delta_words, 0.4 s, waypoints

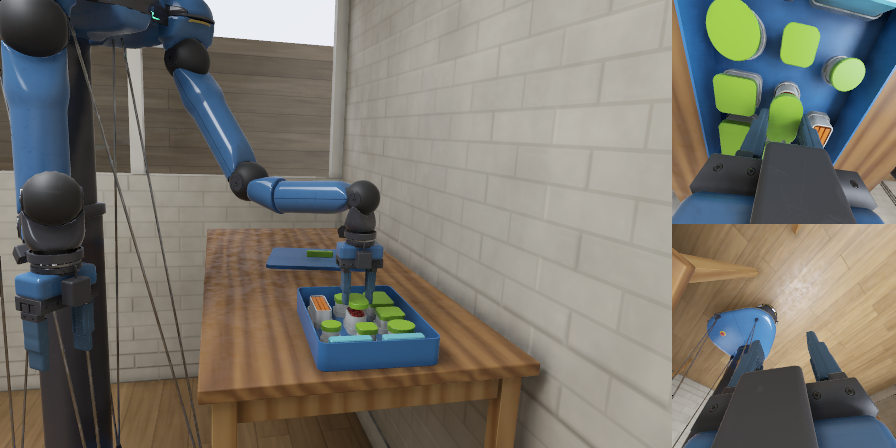R -386 328 679, 0 100 0, -36 0 -93, 62. L 61 357 1055, 0 100 1, -98 0 -20, 42. Base. Camera 434, 1 18 98, 100 -4 0

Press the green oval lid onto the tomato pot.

R right 0 L down 2 tipaway 0 close 10 B500500500
